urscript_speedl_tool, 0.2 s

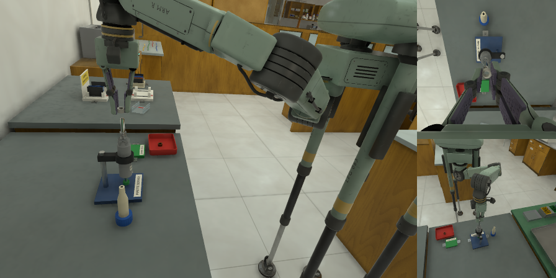R -189 212 545, -2 100 0, -98 -2 -20, 15. Base. Camera 467, 5 46 89, 99 -11 0

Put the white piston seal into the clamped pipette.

speedl(in_tool([0.010, -0.007, 0.034, 0.02, 0.00, -0.02]), a=5)
rq_move(255)
set_base([0.000, 0.000, 0.00])
